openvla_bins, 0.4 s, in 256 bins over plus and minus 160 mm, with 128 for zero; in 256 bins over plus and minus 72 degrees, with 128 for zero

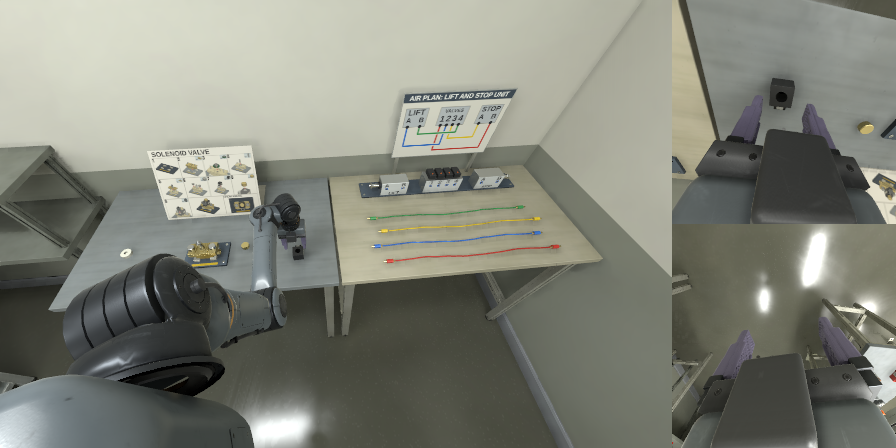R 341 727 237, 0 62 78, 41 72 -57, 94. L -155 77 965, 0 62 78, -100 6 -5, 58. Base. Head 66 52. Camera 899, 0 -62 -78

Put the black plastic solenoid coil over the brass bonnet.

128 128 128 128 128 128 255 128 128 128 128 128 128 158 127 128 128 128 128
